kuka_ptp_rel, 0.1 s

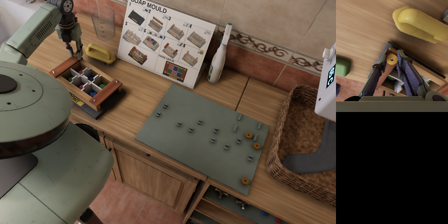R joints -94 107 78 84 74 104 -24, 580 412 99, 0 0 -100, 49 -87 0, 25. Torso joints 603. Base. Camera 71 -371 911, 50 27 -82, 56 -82 7

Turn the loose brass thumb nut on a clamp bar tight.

PTP_REL {A1 0.11, A2 -0.16, A3 -0.25, A4 0.04, A5 0.21, A6 0.30, A7 11.66}
GRIP(0.2)
